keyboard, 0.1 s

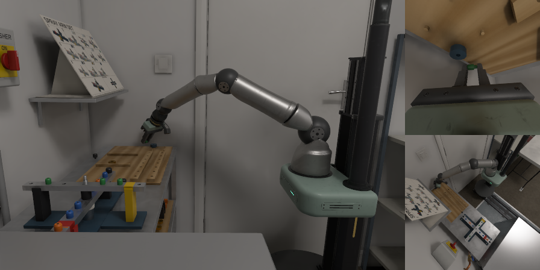R -283 356 1406, -48 82 32, -57 -1 -82, 22. Base. Camera 403, 0 23 97, 100 -1 0

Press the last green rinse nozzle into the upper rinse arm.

> d5 s25 e1 x22
